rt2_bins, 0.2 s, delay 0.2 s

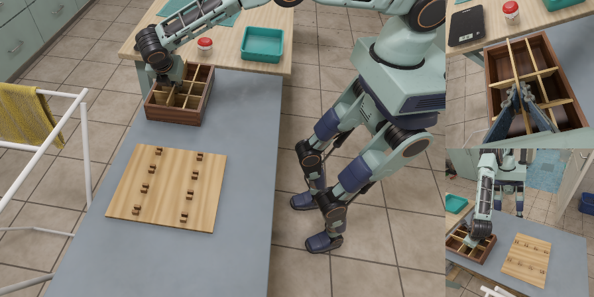R 657 -176 65, -19 -51 -84, -94 34 0, 5. Base. Camera 663 674 720, -13 -64 -76, -98 17 2

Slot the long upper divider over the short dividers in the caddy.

0 128 128 124 128 128 128 255 128 128 128
